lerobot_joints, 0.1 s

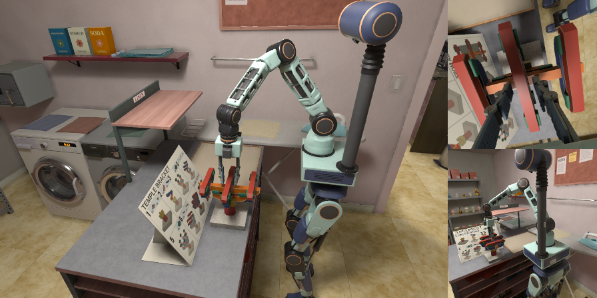R joints -5 31 49 102 -28 58 -28, 390 322 205, 2 0 -100, -100 -5 -2, 42. Torso joints 431. Base. Camera 182 1160 844, 22 -84 -50, -97 -24 -3
{"j1.pos": -5.1, "j2.pos": 31.4, "j3.pos": 48.7, "j4.pos": 102.4, "j5.pos": -28.3, "j6.pos": 58.3, "j7.pos": -28.3, "grip.pos": 30, "t1.pos": 430.8, "forward.pos": 0.0, "left.pos": 0.0, "turn_left.pos": 0.0}

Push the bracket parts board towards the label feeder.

{"j1.pos": -4.9, "j2.pos": 30.8, "j3.pos": 49.1, "j4.pos": 101.8, "j5.pos": -27.7, "j6.pos": 59.2, "j7.pos": -28.8, "grip.pos": 59, "t1.pos": 431.1, "forward.pos": -0.3, "left.pos": -0.1, "turn_left.pos": 0.0}
